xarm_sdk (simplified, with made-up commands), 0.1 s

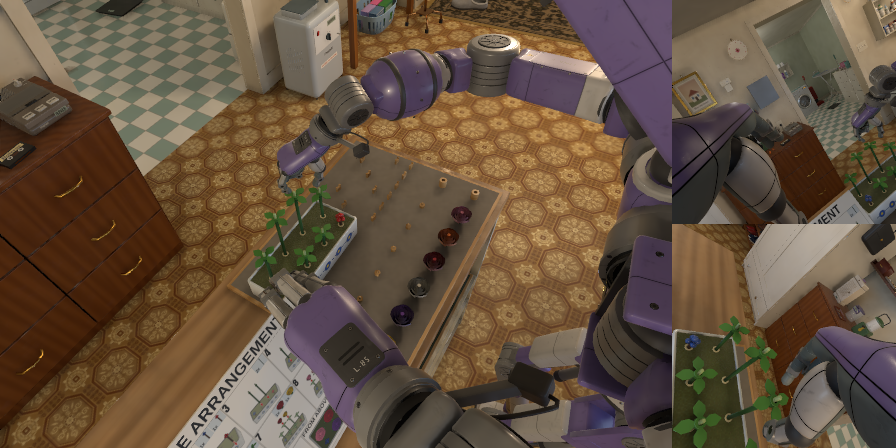R 620 -2 241, 13 -12 -98, 71 70 1, 29, tips 15 16 124, 15 77 125, 6 44 72, -10 41 63. L 343 350 502, 40 -27 -88, -83 29 -47, 96, tips 15 12 123, 21 -106 124, 4 -106 125, -13 -107 122. Base. Camera 223 503 909, 33 -52 -78, -88 -46 -7
right.set_servo_cartesian([620.4, -2.4, 241.4, 179.5, 10.4, 134.6])
right.set_gripper_position(255)
right.move_thumb(14.9, 16.4, 124.1)
right.move_index(15.2, 76.7, 125.3)
right.move_middle(6.5, 43.9, 71.7)
right.move_ring(-10.0, 41.0, 63.5)
left.set_servo_cartesian([342.8, 350.2, 501.6, -151.7, -5.9, -112.7])
left.set_gripper_position(850)
left.move_thumb(15.0, 12.0, 123.1)
left.move_index(21.1, -105.7, 124.2)
left.move_middle(4.0, -106.2, 125.3)
left.move_ring(-12.5, -106.9, 121.5)
base.move(0.0, 0.0, 0.0)

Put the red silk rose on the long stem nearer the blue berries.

right.set_servo_cartesian([577.6, -10.2, 245.4, 178.6, 11.7, 143.5])
right.set_gripper_position(423)
right.move_thumb(15.7, 4.1, 124.0)
right.move_index(15.3, 89.6, 125.2)
right.move_middle(6.5, 43.9, 73.6)
right.move_ring(-10.0, 40.2, 65.7)
left.set_servo_cartesian([342.8, 350.0, 501.3, -151.7, -5.9, -112.6])
